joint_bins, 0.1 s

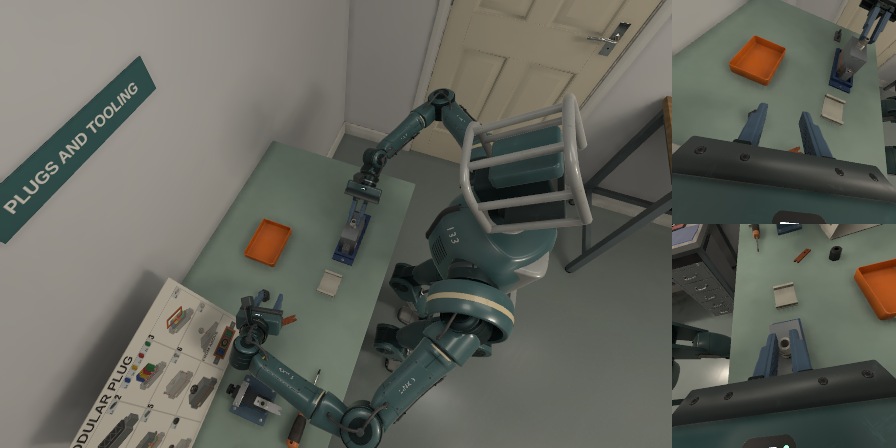R joints 74 59 -91 120 -70 36 -46, 379 -60 116, 4 81 -59, 100 -3 2, 17. L joints 56 60 -57 78 -54 70 -76, 523 267 127, 15 -81 -57, -98 -18 1, 44. Torso joints 383. Base. Camera 257 521 1096, 15 -48 -86, -94 -33 2

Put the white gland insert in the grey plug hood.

127 130 130 129 132 128 125 0 128 129 128 129 128 128 128 103 128 128 128 128
